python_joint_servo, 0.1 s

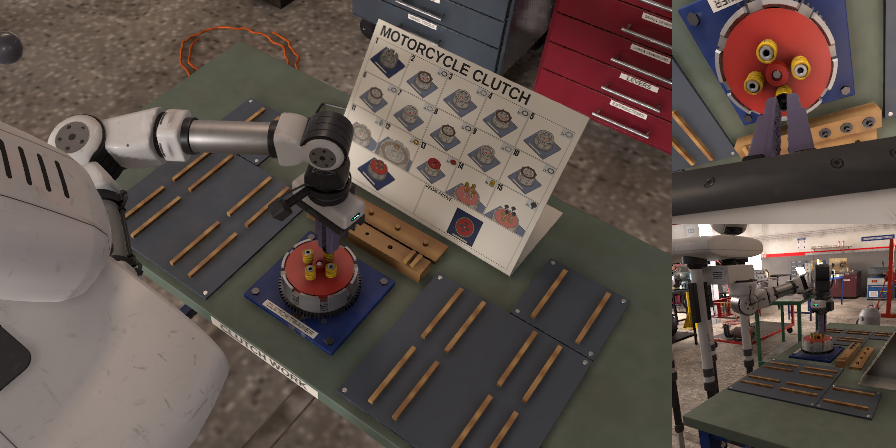R joints -63 100 74 124 73 97 -58, 622 -1 103, 0 0 -100, 9 100 0, 8. Torso joints 573. Base. Camera 34 -474 1026, 51 40 -76, 62 -79 0
arm.servo_j([-1.106, 1.747, 1.293, 2.157, 1.272, 1.698, -1.009])
arm.gripper.move(0.008)
torso.move(0.573)
base.move(0.000, 0.000, 0.000)

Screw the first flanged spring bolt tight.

arm.servo_j([-1.105, 1.738, 1.289, 2.158, 1.276, 1.706, -0.514])
arm.gripper.move(0.000)
